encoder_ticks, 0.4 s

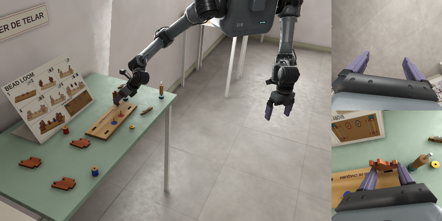R joints -47 20 56 103 -52 -83 -36, -19 -698 69, -45 -50 -74, -75 66 0, 56. L joints 29 -13 -41 80 27 -113 16, 489 -59 157, 0 0 -100, 0 100 0, 94. Torso joints 626. Base. Camera 1388 -921 952, -78 27 -57, 32 95 1
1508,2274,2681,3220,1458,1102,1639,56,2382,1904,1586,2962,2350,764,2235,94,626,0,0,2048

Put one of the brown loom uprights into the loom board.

1498,2283,2658,3215,1475,1113,1653,46,2383,1904,1586,2962,2350,764,2235,94,626,0,0,2048
